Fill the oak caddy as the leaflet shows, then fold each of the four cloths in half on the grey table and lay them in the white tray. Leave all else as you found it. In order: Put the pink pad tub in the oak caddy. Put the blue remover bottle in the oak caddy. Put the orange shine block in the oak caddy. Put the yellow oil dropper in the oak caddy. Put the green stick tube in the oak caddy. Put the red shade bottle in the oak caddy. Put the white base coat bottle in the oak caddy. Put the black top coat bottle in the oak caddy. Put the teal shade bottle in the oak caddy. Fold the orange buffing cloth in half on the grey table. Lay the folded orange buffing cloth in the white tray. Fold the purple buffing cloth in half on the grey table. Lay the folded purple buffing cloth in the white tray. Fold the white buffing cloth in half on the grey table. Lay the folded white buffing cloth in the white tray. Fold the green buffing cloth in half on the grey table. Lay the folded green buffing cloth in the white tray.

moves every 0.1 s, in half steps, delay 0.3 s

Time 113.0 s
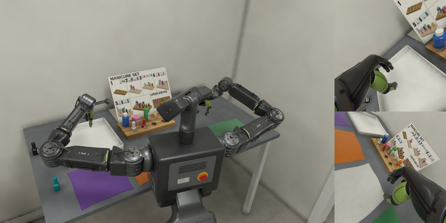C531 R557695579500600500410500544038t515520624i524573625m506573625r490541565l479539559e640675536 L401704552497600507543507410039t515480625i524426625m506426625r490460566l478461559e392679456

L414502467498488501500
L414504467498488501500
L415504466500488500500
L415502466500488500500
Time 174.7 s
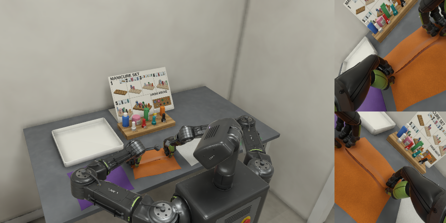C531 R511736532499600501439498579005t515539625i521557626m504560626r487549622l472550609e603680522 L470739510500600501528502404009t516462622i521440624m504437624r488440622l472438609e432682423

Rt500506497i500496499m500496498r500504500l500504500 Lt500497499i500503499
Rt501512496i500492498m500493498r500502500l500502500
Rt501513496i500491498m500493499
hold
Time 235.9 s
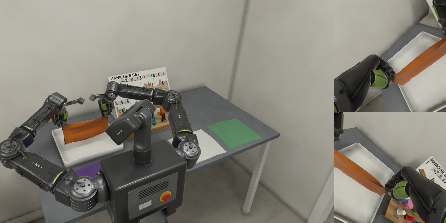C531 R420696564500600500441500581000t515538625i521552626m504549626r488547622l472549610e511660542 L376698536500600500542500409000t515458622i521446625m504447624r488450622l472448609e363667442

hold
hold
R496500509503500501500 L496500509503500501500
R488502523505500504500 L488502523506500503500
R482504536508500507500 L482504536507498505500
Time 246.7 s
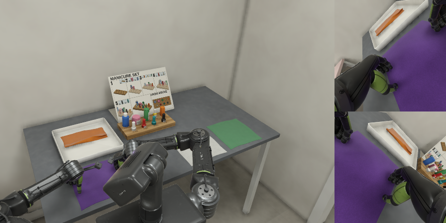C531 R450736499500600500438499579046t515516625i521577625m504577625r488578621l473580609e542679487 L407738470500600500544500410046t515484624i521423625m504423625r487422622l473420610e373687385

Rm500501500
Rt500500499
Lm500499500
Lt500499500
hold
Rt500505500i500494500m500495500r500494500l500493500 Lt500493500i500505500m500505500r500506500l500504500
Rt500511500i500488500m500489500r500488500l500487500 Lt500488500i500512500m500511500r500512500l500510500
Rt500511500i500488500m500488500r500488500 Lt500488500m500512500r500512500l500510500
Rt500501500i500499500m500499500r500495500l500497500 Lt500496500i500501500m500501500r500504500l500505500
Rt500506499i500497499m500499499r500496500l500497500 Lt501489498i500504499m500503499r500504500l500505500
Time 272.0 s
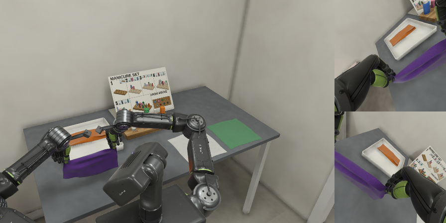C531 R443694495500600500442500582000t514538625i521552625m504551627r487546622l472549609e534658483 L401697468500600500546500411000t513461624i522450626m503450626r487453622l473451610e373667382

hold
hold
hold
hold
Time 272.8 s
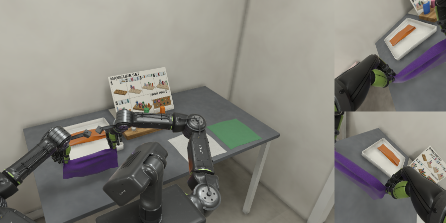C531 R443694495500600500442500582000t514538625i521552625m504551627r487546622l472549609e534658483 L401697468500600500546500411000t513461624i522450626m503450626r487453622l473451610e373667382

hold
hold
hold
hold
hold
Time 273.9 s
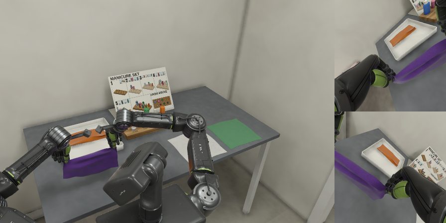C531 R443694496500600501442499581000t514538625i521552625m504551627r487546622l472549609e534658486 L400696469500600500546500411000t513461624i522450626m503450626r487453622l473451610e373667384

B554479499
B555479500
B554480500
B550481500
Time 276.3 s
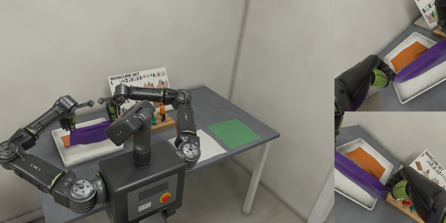C531 R433694554500600500442500582000t514538625i521552625m504551627r487546622l472549609e523658541 L390697526500600500546500411000t513461624i522450626m503450626r487453622l473451610e363667440

R466500545507500505500 L465500543507500505500
R466500545507500505500 L466500545509500504500
R466502545507500505500e467506496 L466500545509500504500
R466502545508500507500e467506496 L463500544507500505500
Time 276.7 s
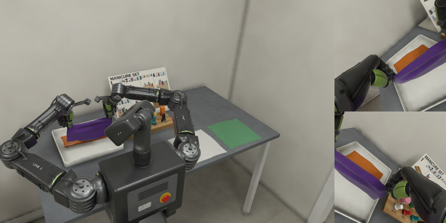C531 R425695563497600504442495581000t514538625i521552625m504551627r487546622l472549609e518660542 L382697536498600504546505411000t513461624i522450626m503450626r487453622l473451610e364669443

R466500545508500507500e463510496 L465500543507500505500
R466502545507500505500e462512494 L465500543509500504500
R466502545507502505500 L465500543509500504500
R466502545508502507500 L465500543507500505500
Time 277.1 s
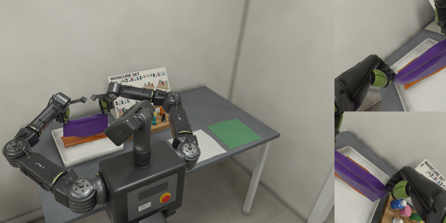C531 R417696573494599510443489581000t514538625i521552625m504551627r487546622l472549609e511661541 L374698546495599510545511411000t513461624i522450626m503450626r487453622l473451610e366671448

R466502545508500507500 L466502545508500507500
R470508545509500508500 L469508543511500507500
R472516544512500509500 L471516542516500507500e512514521
R476526542515500510500 L473524541517500509500e511518519
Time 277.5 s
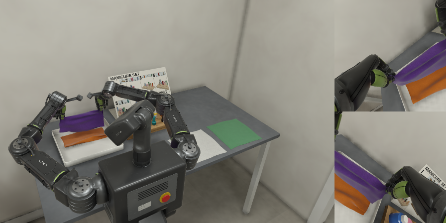C531 R409696584490598515444483581000t514538625i521552625m504551627r487546622l472549609e503664539 L366698556493599515545517412000t513461624i522450626m503450626r487453622l473451610e369672453

R480530537516500512500 L477530536518498511500
R489540520517500513500 L489540520519498510500
R501550502516500512500e521526513 L500550500517500509500
R514550480512500509500e535518517 L512550481513500506500
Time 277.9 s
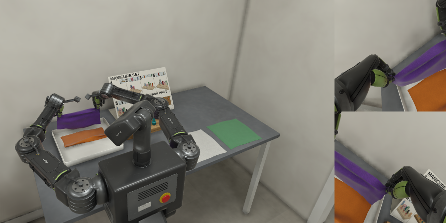C531 R403699593485597521444474579000t514538625i521552625m504551627r487546622l472549609e496669537 L360702565488597523544526414000t513461624i522450626m503450626r487453622l473451610e372675458

R521544465507500505500 L521544469
R524540458 L526540462504500502500
R524538458501500502500 L527538459
R527536459 L527538459
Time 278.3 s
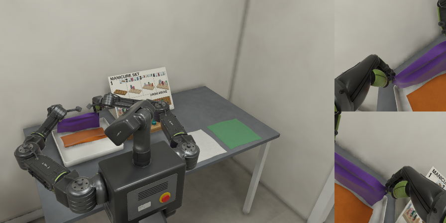C531 R401710596477592533447460575000t514539625i521552625m504551627r487546622l472549609e500674540 L358712568482592535542540418000t513461624i522450626m503450626r487453622l473451610e369683454

R526536457 L527536459
R524536458500500500500 L525536460500500500500
R524536458e519514505 L526536462e489518474
R522532462e516512504 L526534464500502500500e491514477
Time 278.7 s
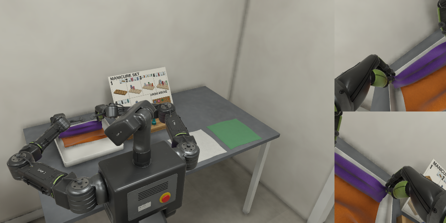C531 R406719587476591534448458574000t514539625i521552625m504551627r487546622l472549609e508678543 L363721560481591537542542419000t513461624i522450626m503450626r487453622l473451610e364688447

R520526467500500500500e514514504 L521528469
R516522475e508512502 L517522477500500500500
R511514482 L512514484
R506506490 L507506492
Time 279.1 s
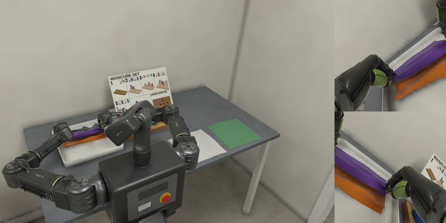C531 R410726580476591534448458574000t514539625i521552625m504551627r487546622l472549609e512681544 L368728553481591537541542419000t513461624i522450626m503450626r487453622l473451610e362692441

R502500496
hold
hold
R502496496t503522491r500501500 L503496498499500498500i498514494
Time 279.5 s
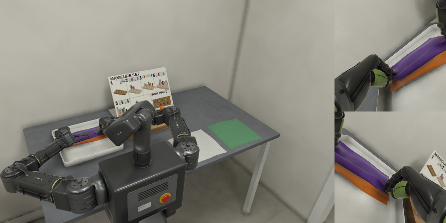C531 R413731575476591534448458574000t514539625i521552625m504551627r487546622l472549609e514683544 L371733548481591538541542419000t513461624i522450626m503450626r487453622l473451610e361695438

R504494495497500499500t502512495i499497498m500499497r499508501l498507501 L504496495496500498500t504489496i499504498m501498499r499492501l498494501
R505494493495500496500t501493499i500513500m500515499r499518501l498516502 L507494492495500499500t502508499i499487501m501487500r499480501l497481501
R506492490493500495500t501479500i500525501m500527501r499527500l500528500 L508492491492500498500t501521500i498477501m501478500r500474500l499473500
R507490484492500493500t501475501i500523500m500521500r500518499 L511490487490500494500t502525501i499477500m501481500r500482500l501480499
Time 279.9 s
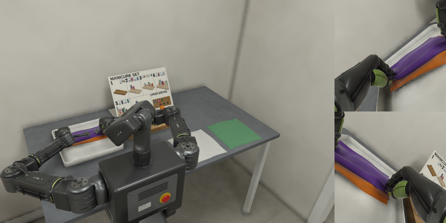C531 R413731575476591534448458574000t514539625i521552625m504551627r487547622l472549609e514683544 L371733548481591537541542419000t513461624i523450625m503450626r487453622l473451610e361695438

R510488481489500493500t500483501m500513499r502509499l502512498 L514488485489500493500i498482499m500484500r501490499l501489499
R512486477488500491500i500504499m500503498r501507499l501505499 L516486479487500494500t500507500i499492499m500492500r501493499l501494499
R515482478489500493500t500499500 L518482478488500495500t500501500
R515476482489500493500r500504500 L515476482490500494500
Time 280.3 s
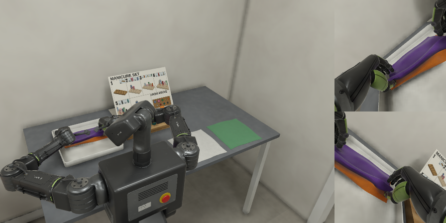C531 R414730572479593530447464576037t515522625i521574626m504574627r486571622l471575610e514681544 L373732546484593532542536417032t515477625i522430626m504430626r487429622l471426610e361693439

R518472487489498493500i500499500 L515472487489502493500l501499500
R523466484488498491500e513468499 L521466484486502492500e501468509
R532464479487498489500 L531462478484502493500
R541466474487498489500 L539466471483502494500
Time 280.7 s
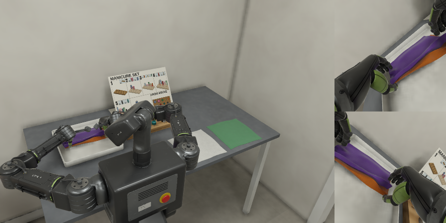C531 R417726568485596521445474579046t515516625i521578625m504577625r487578621l472579609e515678544 L376729542488596524544527414047t515484625i521422626m504422626r488422621l472420609e360689438

R546476471485498490500 L542476469484500493500
R547484470488500491500 L546484469487500494500
R546488469489500493500 L545490470487500494500
R543492471489500493500 L540492470490500494500
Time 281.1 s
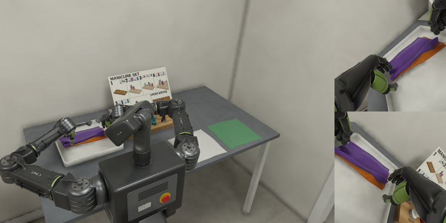C531 R423720563491599512442485580046t515516625i521577625m504577625r488578622l472579609e519671544 L382722537493599513544515411047t515484625i521422625m504422626r488422621l473420609e361683439

R537492476492500493500 L535492473491500496500
R528494481494500494500e515488498 L527492480492500498500
R520494486495500496500 L520494486494500497500
R511496491 L509498492
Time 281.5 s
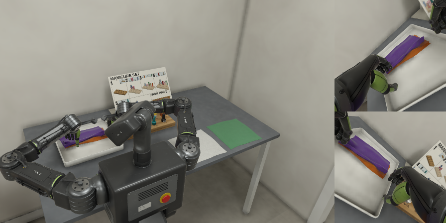C531 R433718557497600503441496581046t515516625i521577625m504577625r488578622l472579609e527670544 L391720530498600504544505410047t515484625i521422625m504422626r488422621l473420609e361681441

hold
hold
hold
R490498503 L492496493
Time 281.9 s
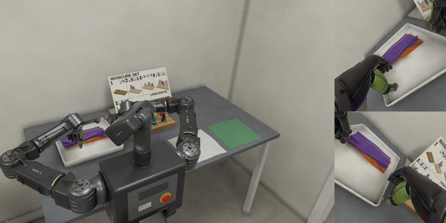C531 R438717554500600500441500581046t515516625i521577625m504577625r488578622l472579609e530668544 L395719526500600500544500410047t515484625i521422625m504422626r488422621l473420609e362680442

R479500508 L481496488
R467500510497500499500 L471498482
R460500511496502498500 L465500479e487498466
R458500515 L462498478e487494461
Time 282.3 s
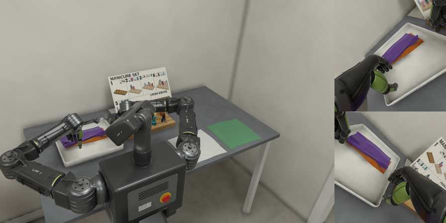C531 R436717554500600500441500581046t515516625i521577625m504577625r488578622l472579609e529668544 L394719526500600500544500410047t515484625i521422625m504422626r488422621l473420609e361680441

R458500515499500498500e453498495 L462496478
R458500515497500499500 L466496481
R459498517497502499500 L472496484
R459504517496502498500 L479502487
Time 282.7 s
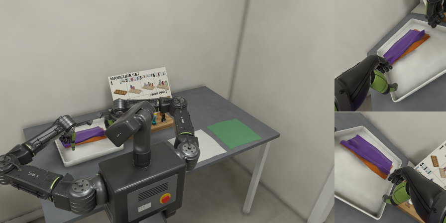C531 R429717557502600498442503581046t515516625i521577625m504577625r488578622l472579609e520669544 L387719522500600500544500410047t515484625i521422625m504422626r488422621l473420609e359679434

R459500517 L485498490
R463504519496500498500 L494496494
R466510522495500496500
R468514525495500496500
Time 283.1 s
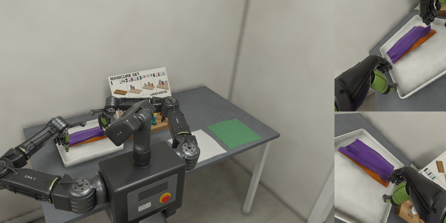C531 R418718561504600495443506582046t515516625i521577625m504577625r488578622l472579609e510669542 L380719519500600500544500410047t515484625i521422625m504422626r488422621l473420609e357679428

R474520527494500497500
R481528523495500499500
R487532514497500499500
R500532500
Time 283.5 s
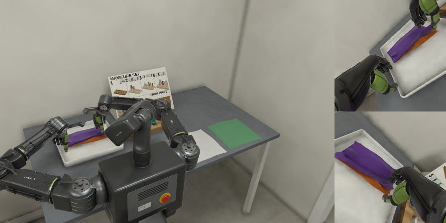C531 R410721566507599491443512581046t515516625i521577625m504577625r488578622l472579609e500672539 L379719518500600500544500410047t515484625i521422625m504422626r488422621l473420609e357679427

R511528487
R519518473
R523506464e527492510
R525498463
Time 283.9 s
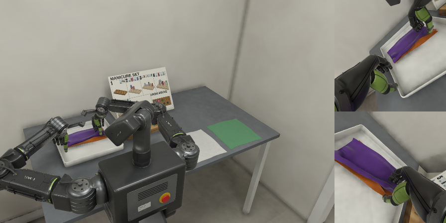C531 R408727568508599488443514581046t515516625i521577625m504577625r488578622l472579609e495676538 L379719518500600500544500410047t515484625i521422625m504422626r488422621l473420609e357679427

R521496469
R517498477
R512498484
R508498491
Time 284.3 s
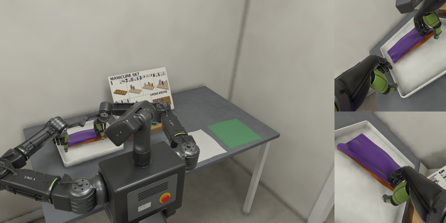C531 R413730561508599489443513581046t515516625i521577625m504577625r488578622l472579609e500675540 L380719518500600500544500410047t515484625i521422625m504422626r488422621l473420609e357679427

hold
R502498499
hold
hold
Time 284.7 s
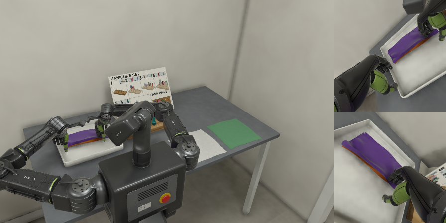C531 R414730558508599489443514581046t515516625i521577625m504577625r488578622l472579609e503675541 L379719518500600500544500410047t515484625i521422625m504422626r488422621l473420609e357679427

hold
hold
R504498500 L504498500
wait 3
R503482498 L511496503
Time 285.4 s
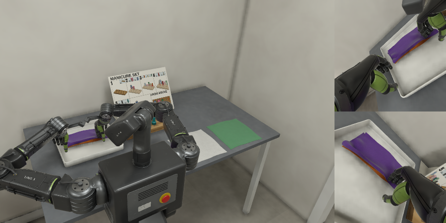C531 R414730558508599489443514581046t515516625i521577625m504577625r488578622l472579609e503675541 L379719518500600500544500410047t515484625i521422625m504422626r488422621l473420609e357679427

R509466495504500502500 L521496509
R521454492507500505500 L529496514
R538452490508498507500 L535498517
R552458491508498507500e559472510 L538498517
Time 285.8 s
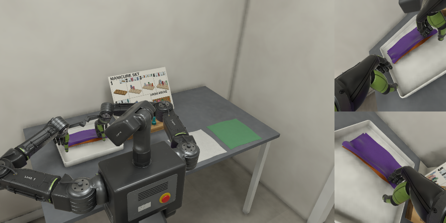C531 R415728558508599489443513581046t515516625i521577625m504577625r488578622l472579609e503675541 L381719519500600500544500410047t515484625i521422625m504422626r488422621l473420609e357679428

R559470491507498505500 L540498516
R562482492507498505500 L538498517
R563490493505500504500 L536498518
R560494493505500504500 L534498515
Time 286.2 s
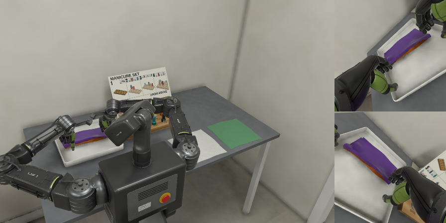C531 R423719556503600496442505581046t515516625i521577625m504577625r488578622l472579609e512669543 L388719522500600500544500410047t515484625i521422625m504422626r488422621l473420609e359679434

R553494495504500502500 L530498513
R539496496503500501500 L521498509
R528496496503500501500 L515498505
L508498502
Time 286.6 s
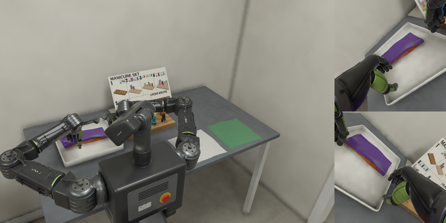C531 R434717555500600500441500581046t515516625i521577625m504577625r488578622l472579609e527668544 L394719526500600500544500410047t515484625i521422625m504422626r488422621l473420609e361679441

hold
R501498497
hold
hold
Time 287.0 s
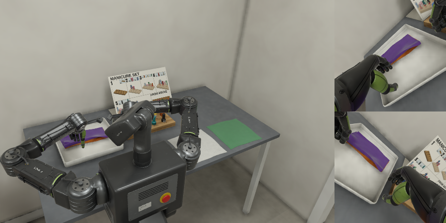C531 R440717555499600502441498581046t515516625i521577625m504577625r488578622l472579609e533669544 L398719527500600500544500410047t515484625i521422625m504422626r488422621l473420609e363679444

hold
hold
L499498498
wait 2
L501498497
hold
B496500500
B483498500
L502496496500500500500 B468496500
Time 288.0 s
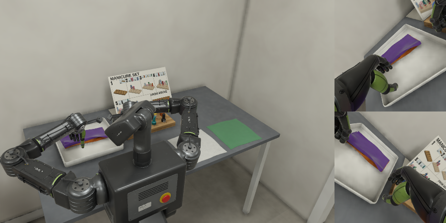C531 R441717555499600502441498581046t515516625i521577625m504577625r488578622l472579609e533668544 L398719527500600500544500410047t515484625i521422625m504422626r488422621l473420609e362679443

R508492491 L508490491 B457495499
R507492492501500502500 B453495499
R502498499 B459496500
B473497500
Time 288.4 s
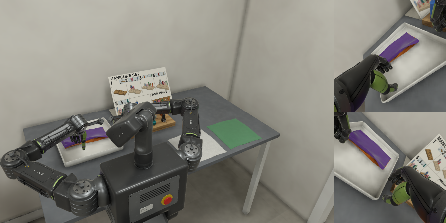C531 R442718552500600501441499581046t515516625i521577625m504577625r488578622l472579609e537668539 L399720525501600499544499410047t515484625i521422625m504422626r488422621l473420609e367679438

hold
B498495500
B499487500
B496478500
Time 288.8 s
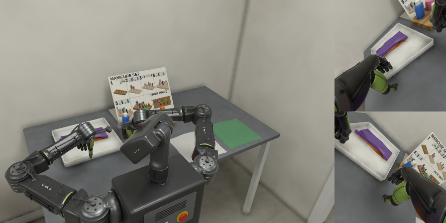C531 R456716534498600502442497581046t515516625i521577625m504577625r488578622l472579609e548669525 L413718507500600500544500410047t515484625i521422625m504422626r488422621l473420609e377679425

L513490495 B492470500
B489462500
B488455501
B487450501
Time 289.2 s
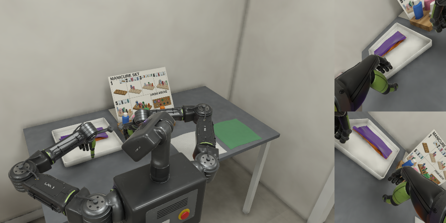C531 R457718537500600501441499581046t515516625i521577625m504577625r488578622l472579609e552669527 L414720510501600499544499410047t515484625i521422625m504422626r488422621l473420609e382679427

B486445500
B485440500
B484436500
B483433501
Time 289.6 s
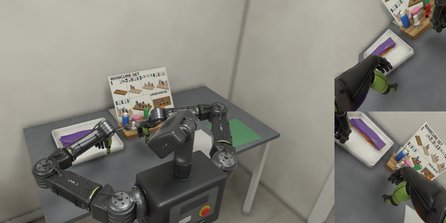C531 R478717543499600502441498581046t515516625i521577625m504577625r488578622l472579609e571669532 L435719515500600500544500410047t515484625i521422625m504422626r488422621l473420609e400679431

B483431501
B482431500
B482432500
B483433500
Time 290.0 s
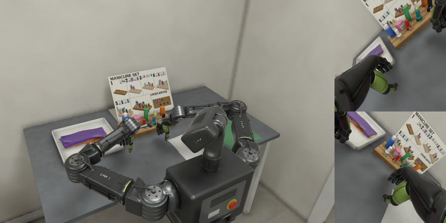C531 R505717551499600501441498581046t515516625i521577625m504577625r488578622l472579609e598669540 L462719523500600499544499410047t515484625i521422625m504422626r488422621l473420609e427679439

B484435501
B485439501
B486444500
B487449500
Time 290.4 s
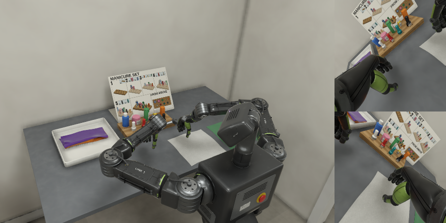C531 R535717560499600501441498581046t515516625i521577625m504577625r488578622l472579609e627669549 L492719532500600499544499410047t515484625i521422625m504422626r488422621l473420609e457679448

B488456500
B490463500
B492470500
B494477501
